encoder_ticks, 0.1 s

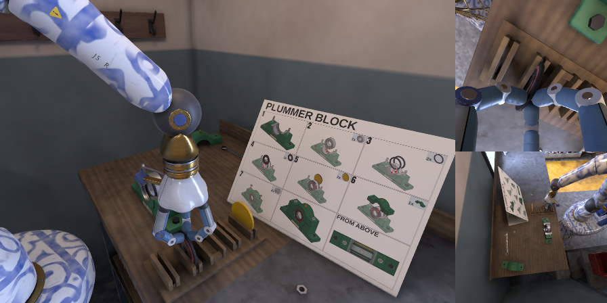R joints 22 8 -16 129 3 43 -22, 325 -198 922, -1 0 -100, 95 -30 -1, 6, tips 0 -14 133, 8 5 134, -8 5 133. Torso joints 497. Base. Camera 51 -475 1292, 75 50 -43, 56 -83 1
2294,2144,1866,3512,2083,2542,1796,6,0,-14,133,8,5,134,-8,5,133,497,0,0,2048

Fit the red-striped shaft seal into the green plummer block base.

2294,2144,1866,3513,2083,2542,1795,2,0,-12,132,5,3,132,-7,4,132,497,0,0,2048
